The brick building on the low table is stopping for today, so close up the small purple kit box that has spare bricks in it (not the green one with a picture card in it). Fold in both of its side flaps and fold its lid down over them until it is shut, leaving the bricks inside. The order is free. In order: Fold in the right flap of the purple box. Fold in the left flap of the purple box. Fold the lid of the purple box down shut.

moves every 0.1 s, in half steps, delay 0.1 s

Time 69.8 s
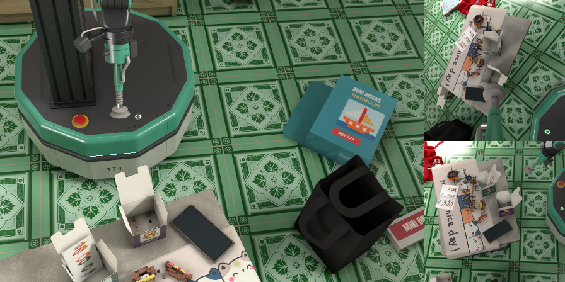C557 R469753430505588452423534554040e462622499

hold
R510512493500498497500
R524532482500494490500
R533548477499492486500
R542558473499490483500
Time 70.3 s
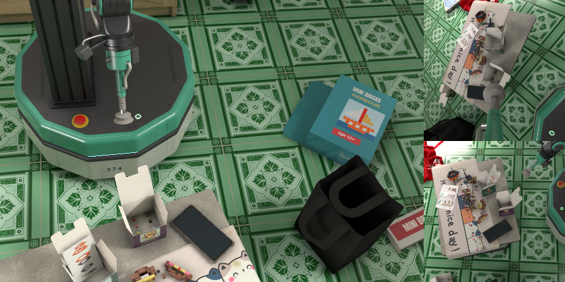C557 R472758428510587452423537552040e462625495

R552568466501488479500
R558578461502486476500
R561582458501484474500
R561582458499484473500
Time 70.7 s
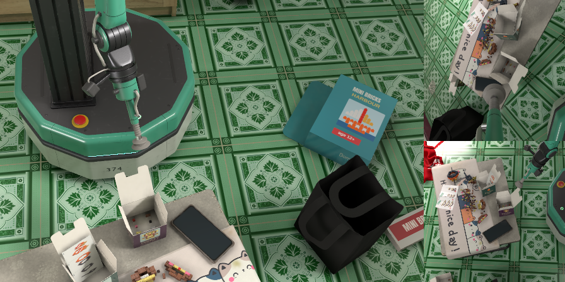C557 R482773420527585455425548546040e463637478

R562580456499484473500
R560580457501486474500
R560582457501486474500
R558584458499486473500
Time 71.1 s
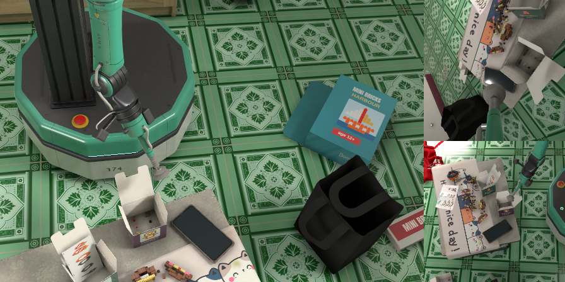C557 R494788412545580460430559540040e462657463

R555586460499488473500
R549586465499490476500
R535578473499492478500
R521562481498494484500
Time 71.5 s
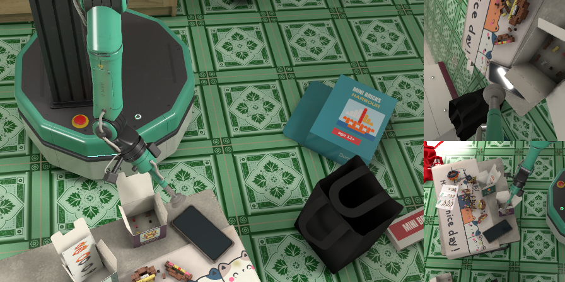C557 R506809403564569466440572534040e462684455

R510532490498498491500
R504506495498500497500
hold
hold
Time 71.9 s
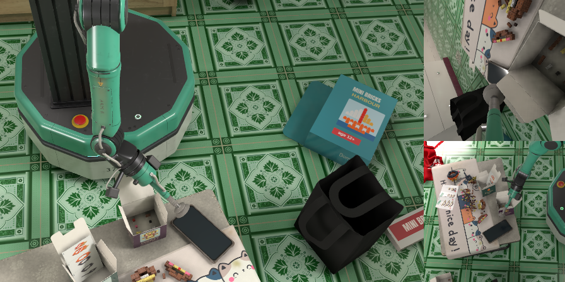C557 R508815402569565468443576532040e461697455

hold
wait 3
R492504496
R486510491
R486510491
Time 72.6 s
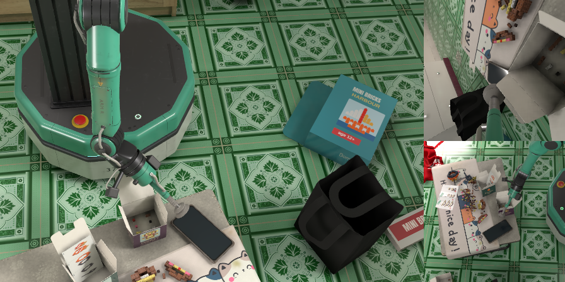C557 R508815401569565467443576532040e461698455

R491506494
R491504494
R489504496
R488504497
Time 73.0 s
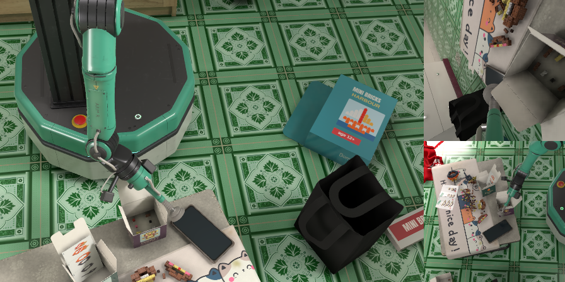C557 R505817400569565467443576532040e459700455

R488506497
R488508494
R489502496498502501500
R495476504494510509500
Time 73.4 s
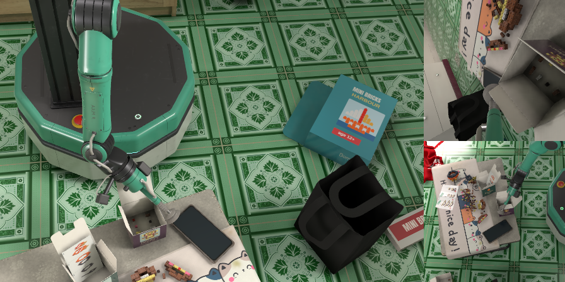C557 R502819399569565467443576532040e457702456

R500448513491518517500
R492440516489522521500
R481452515490522523500
R484472509494514515500
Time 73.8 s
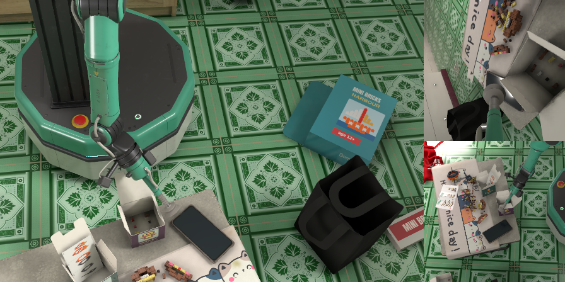C557 R501811400558569456440572534040e461688456

hold
hold
hold
R491504494496510505500
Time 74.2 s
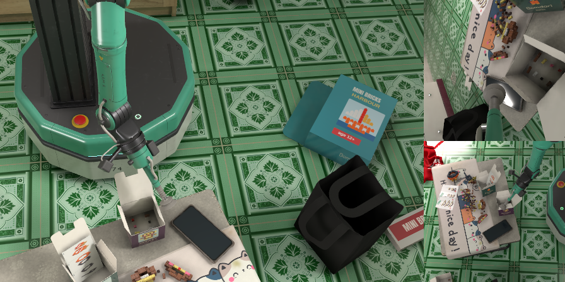C557 R499807402550571451437569536040e464682457

R482512489494518512500
R479514489494522515500
R482512489491524514500
R483516491491526514500e536512505
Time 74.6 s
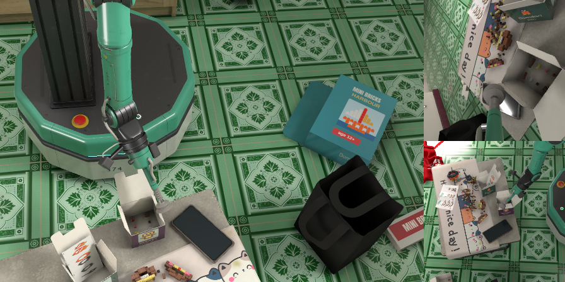C557 R496809400541573444437566541040e467683458

R483520491492524516500e537518499
R480524487492524516500
R477526487491524514500
R477524487491526514500
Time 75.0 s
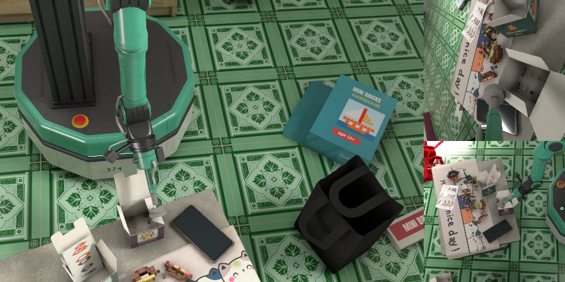C557 R492814398522573435438562548040e474686459

R478522491491524514500
R488512497494514509500
hold
R498504504501502502500
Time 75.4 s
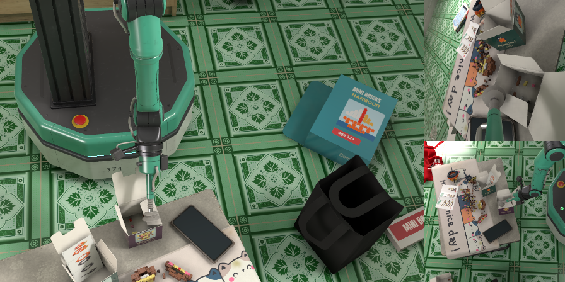C557 R489818395506570429440560553040e480692461

hold
hold
R493478498515500506500
R484454495530502513500
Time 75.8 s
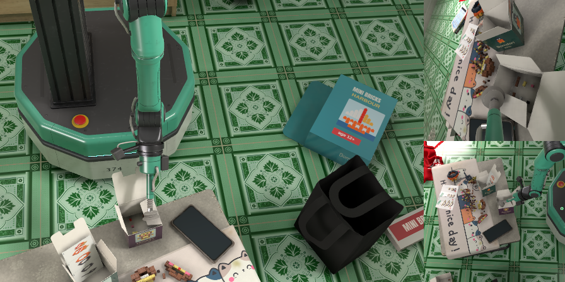C557 R488818395505570429440559554040e480692461

R475438487533504513500
R467444487531506514500
R453446478524508512500
R433452468514512512500
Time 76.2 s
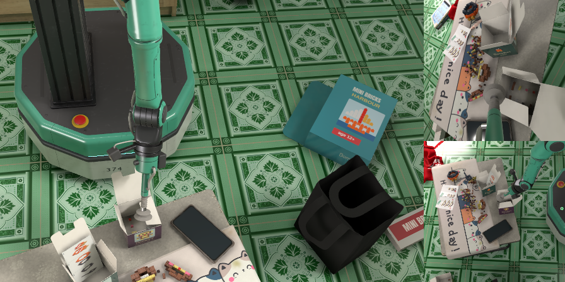C557 R483808393497583445437541566040e478676459

R419476466498514511500
R426508469480512510500
R443534478468510507500
R468546484461506505500e498582491
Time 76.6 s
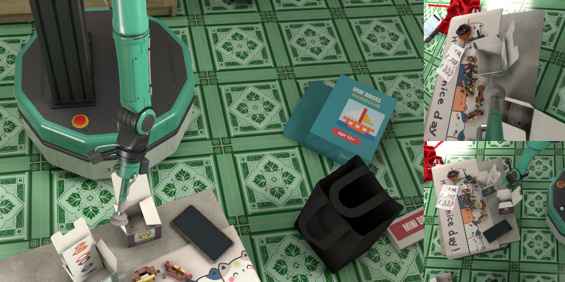C557 R469803387486583446440537571040e473674457

R487546493461502505500
R499542498465500504500
R503528500474500502500
hold
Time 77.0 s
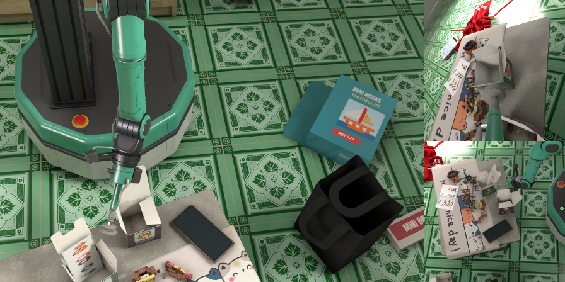C557 R464813384482566427441552562040e473691456

hold
R500498500
hold
R502502503499498498500
R509508508
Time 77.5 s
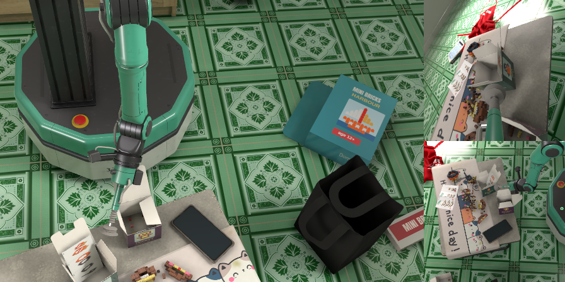C557 R464814384482562424441555559040e473695457

R511512512
R510506507
R507500502
R504500502
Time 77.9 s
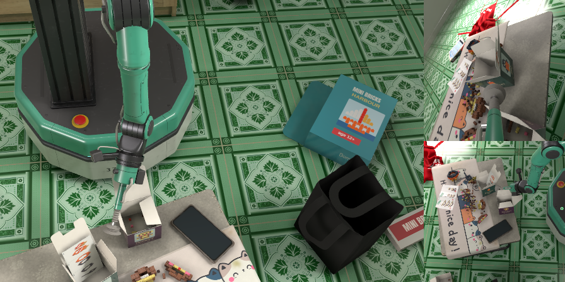C557 R466816386483562424441555558040e474696457

R505500504
R505502504
R508502504
R512502506
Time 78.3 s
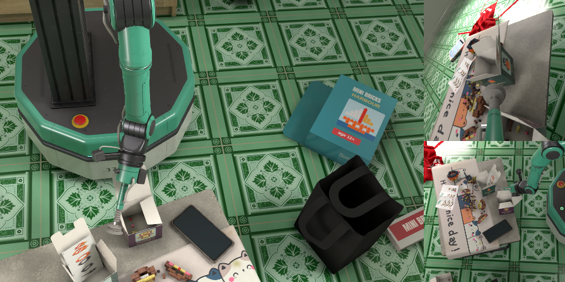C557 R467816386483562424441555558040e475697457

R516500508
R514502509
R515504506
R515506506
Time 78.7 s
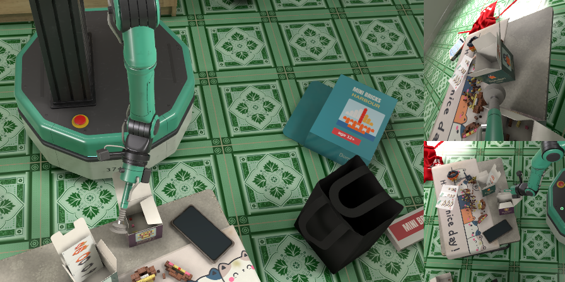C557 R470817388483562424441555559040e477697458

R509490506501492502500
R498462507507480502500
R493442508508472501500
R500442513510468503500
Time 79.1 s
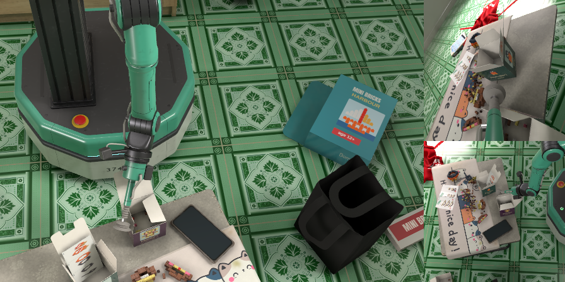C557 R471815389487564424436553556040e476693458

R507460515508474504500
R506478508
hold
hold
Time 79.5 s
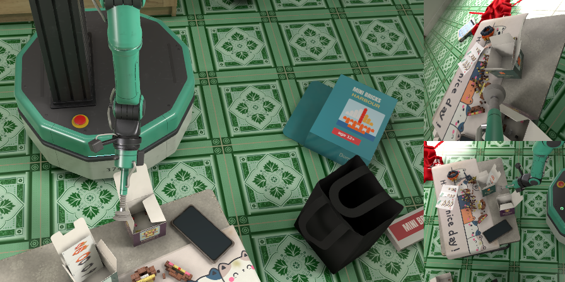C557 R471806391498567426427550547040e471682457

hold
R511506502503488500500
R522512503507476502500
R525512506508472504500
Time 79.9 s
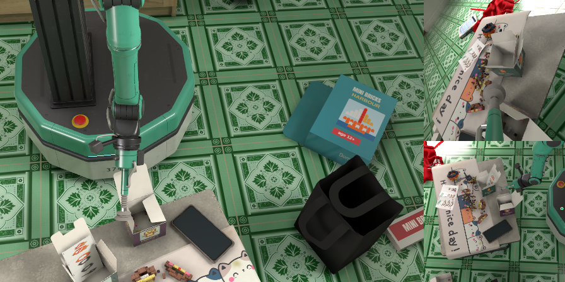C557 R473807391502568427424549543040e470682457

R522512509507474502500
R519514508504482502500
R520520510503488500500
R522524509
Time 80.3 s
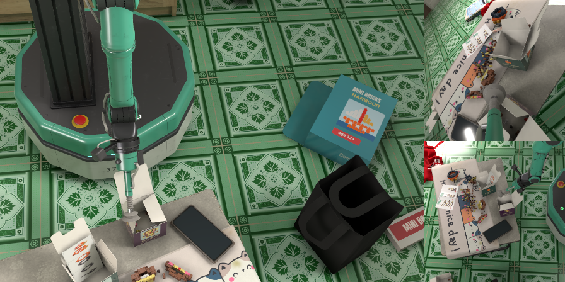C557 R477810393512572431417545533040e468683456

R519528505
R520528503
R520526503
R512518503
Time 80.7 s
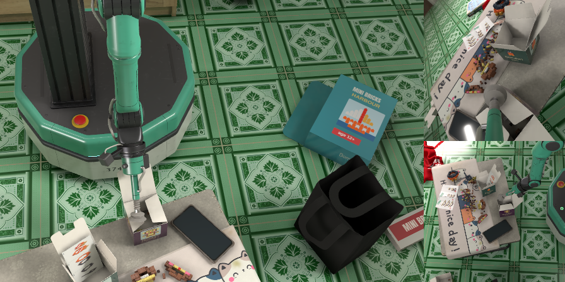C557 R482816393513572432417545531040e470688456

hold
hold
R495466526
R492428552497502500500
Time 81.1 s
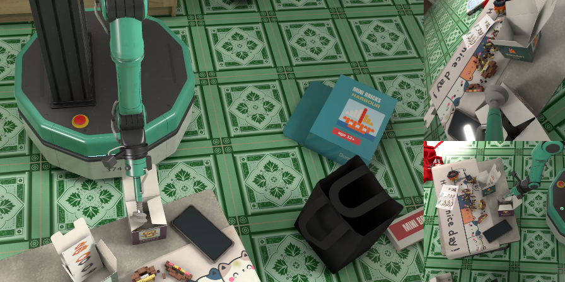C557 R483817393513572432416545531040e471690457

R488412567493502498500
R485422577493500498500
R484436588494500499500
R484450595493502500500
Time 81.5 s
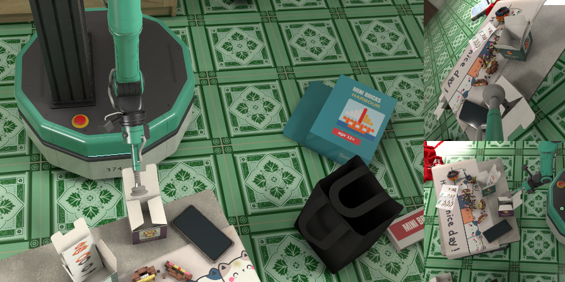C557 R480800408513569429417547530040e471675459

R482472602
R484496601494500499500
R490536576494500499500
R498572544493498500500
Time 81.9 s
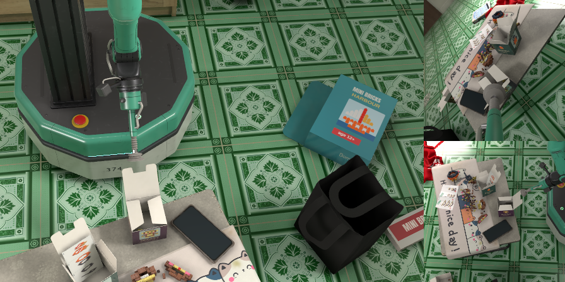C557 R476797429513567427417548529040e471672462

R506580505493498500500
R508570484
R505540481
hold
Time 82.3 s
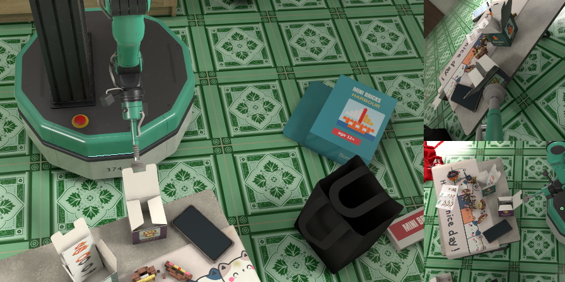C557 R477811430514564425417549527040e472690461

R500500500500500500500
hold
R500496497
R505486484
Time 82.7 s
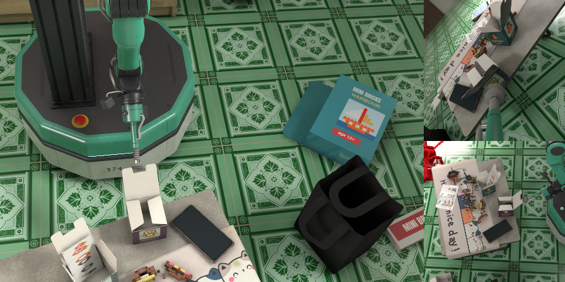C557 R478813429514564425417549527040e472692461

R510476467
R515474453500498500500
R518476444
R517486437
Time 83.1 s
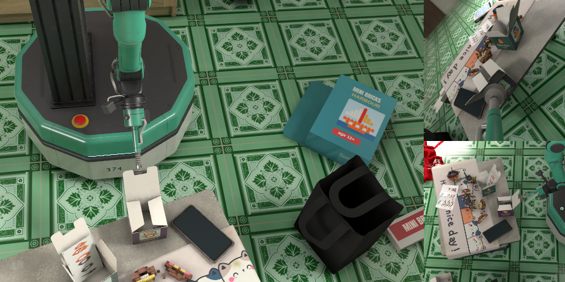C557 R480808421514564425417549526040e473687461

R517498437500498500500
R515512441
R515520443
R513524455
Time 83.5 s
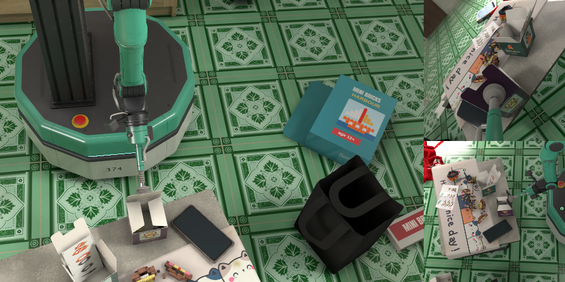C557 R483808410515564425417549525040e473685460

R510522470
R507518482
R503516490
R502514496
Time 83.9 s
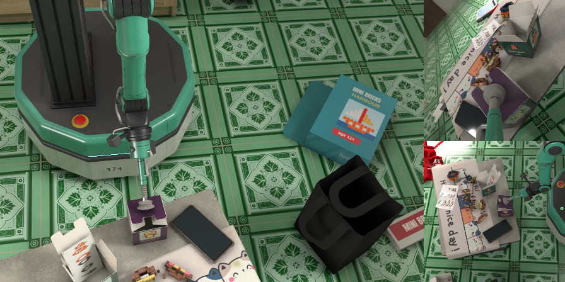C557 R485814402515564425417549525040e474690459

R502510499
R502506499
R500506500
R499506498
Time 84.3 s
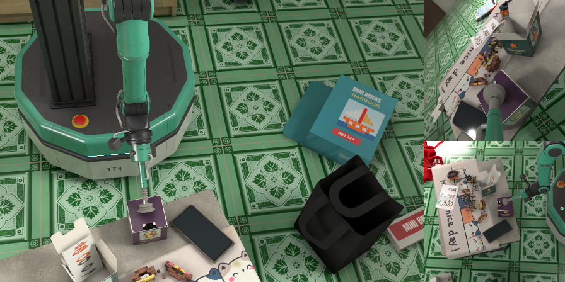C557 R485816401515564425417549525040e474692459

R500506497
hold
hold
hold
R498462514
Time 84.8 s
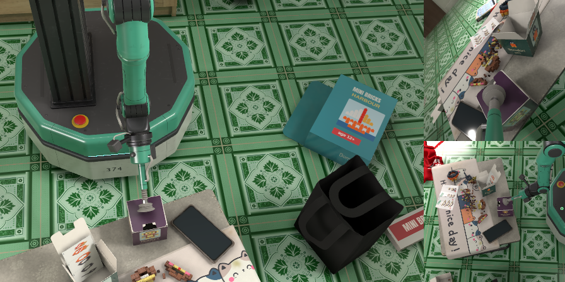C557 R485817401515564425417549525040e474693459

R495420526
R494398532
R494404538
R494414535
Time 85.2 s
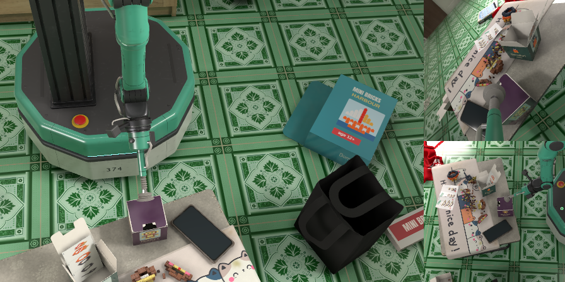C557 R484804405515564425417549525040e474680460

R495430529
R496460518
hold
R500498500
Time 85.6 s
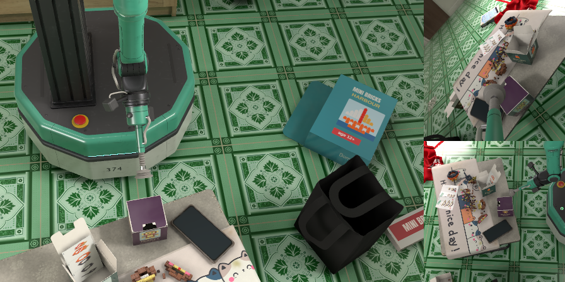C557 R483789411515564425417549525040e473666463

hold
hold
hold
hold
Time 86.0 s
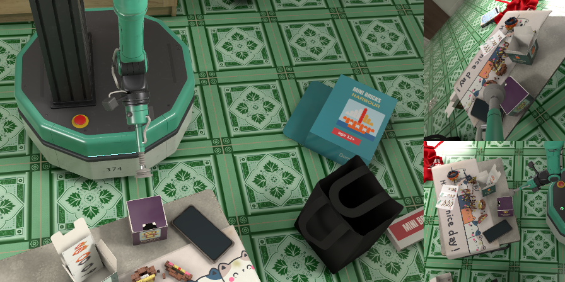C557 R483789411515564425417549525040e473666463

hold
hold
hold
hold
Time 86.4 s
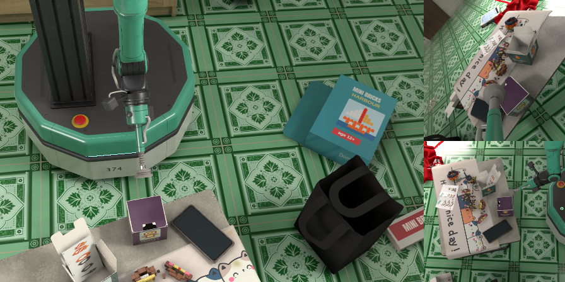C557 R483789411515564425417549525040e473666463

done
